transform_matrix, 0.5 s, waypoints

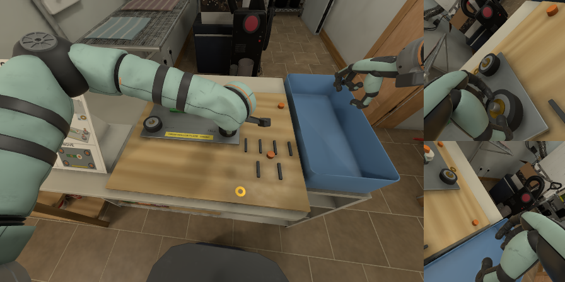R 527 -254 184, 0 0 -100, 94 34 0, 22, tips 13 16 90, 14 63 91, 5 37 62. L 521 12 57, 0 0 -100, -99 -17 0, 18, tips 14 -18 90, 15 -59 91, 5 -38 54. Base. Head 7 42. Camera 195 9 445, 56 10 -82, 12 -99 -3
right matrix: -0.338 0.941 0.000 0.527 0.941 0.338 0.003 -0.254 0.003 0.001 -1.000 0.184; gripper: 0.022; thumb: 0.013 0.016 0.090; index: 0.014 0.063 0.091; middle: 0.005 0.037 0.062
left matrix: 0.167 -0.986 0.005 0.521 -0.986 -0.167 0.002 0.012 -0.001 -0.005 -1.000 0.057; gripper: 0.018; thumb: 0.014 -0.018 0.090; index: 0.015 -0.059 0.091; middle: 0.005 -0.038 0.054
base: 0.000 0.000 0.000
head: 0.127 0.730

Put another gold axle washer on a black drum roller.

right matrix: -0.338 0.941 0.000 0.527 0.941 0.338 0.001 -0.254 0.001 0.000 -1.000 0.184; thumb: 0.013 0.016 0.091
left matrix: 0.167 -0.986 0.005 0.521 -0.986 -0.167 0.001 0.012 -0.001 -0.005 -1.000 0.058; gripper: 0.025; thumb: 0.013 -0.015 0.090; index: 0.013 -0.064 0.091; middle: 0.005 -0.037 0.062
